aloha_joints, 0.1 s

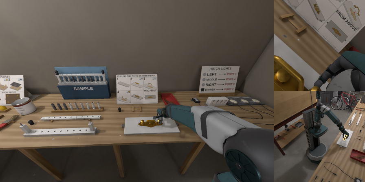R joints -13 4 122 16 0, 528 122 904, 0 0 -100, 98 22 0, 14, tips 14 25 125, 15 65 125, 6 44 72. Torso joints 476. Base. Head 12 31. Camera 28 191 1451, 84 17 -52, 20 -98 0
[-0.223, 0.076, 2.138, 0.281, 0.001, 0.15, 0.014, 0.025, 0.125, 0.015, 0.065, 0.125, 0.006, 0.044, 0.072, 0.476, 0.000, 0.000, 0.000, 0.201, 0.543]

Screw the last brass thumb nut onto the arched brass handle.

[-0.222, 0.076, 2.138, 0.281, 0.001, 0.18, 0.008, 0.024, 0.124, 0.021, 0.067, 0.125, 0.006, 0.044, 0.071, 0.476, 0.000, 0.000, 0.000, 0.201, 0.545]
